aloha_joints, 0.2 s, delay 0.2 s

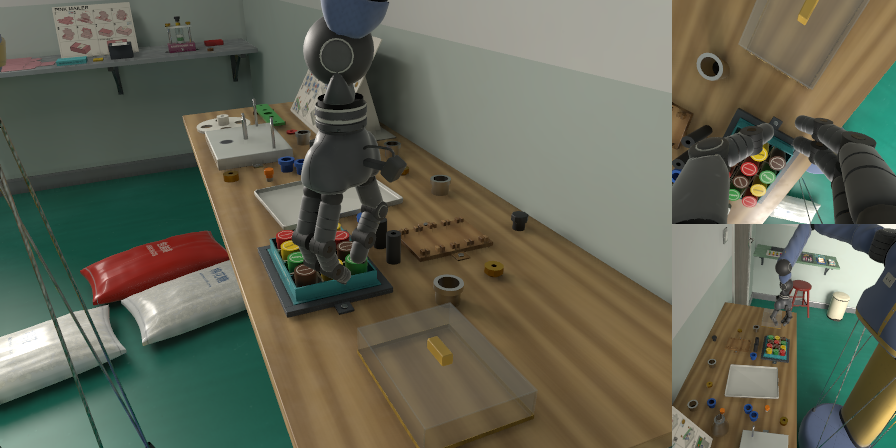R joints 88 75 -120 129 -64 -20 -51, 452 -441 104, 0 1 -100, -98 -18 0, 26, tips 0 -25 176, 15 24 178, -15 23 178. Torso joints 886. Camera 92 -931 460, 52 73 -45, 80 -60 -4
[1.529, 1.308, -2.091, 2.252, -1.118, -0.349, -0.891, 0.17, 0.000, -0.025, 0.176, 0.015, 0.024, 0.178, -0.015, 0.023, 0.178, 0.886]

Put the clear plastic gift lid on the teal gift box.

[1.520, 1.450, -2.044, 2.149, -1.119, -0.287, -0.884, 0.17, 0.000, -0.025, 0.176, 0.015, 0.023, 0.178, -0.015, 0.024, 0.178, 0.886]
